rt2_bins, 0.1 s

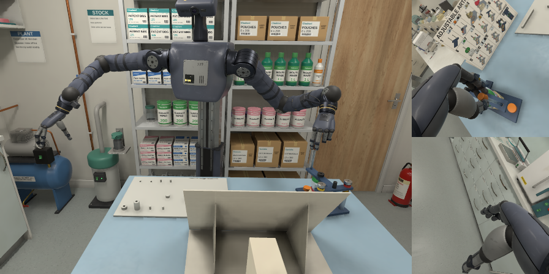R 475 -541 185, 0 0 -100, 91 -42 0, 96, tips 15 -12 123, 21 106 124, 4 106 125, -13 107 122, -28 104 102. L 211 557 223, 1 0 -100, -98 20 -1, 8, tips 15 -34 124, 24 -57 125, 6 -58 125, -10 -43 56, -22 -42 51. Base. Camera 1217 436 615, -88 -30 -37, -33 94 1

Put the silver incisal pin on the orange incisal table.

0 128 128 128 128 128 128 0 128 128 128 128 128 128 128 128 128 128 128 128 128 128 128 128 128 123 128 128 128 255 128 128 128 128 128 128 128 128 128 128 128 128 128 128 128 128 128 128
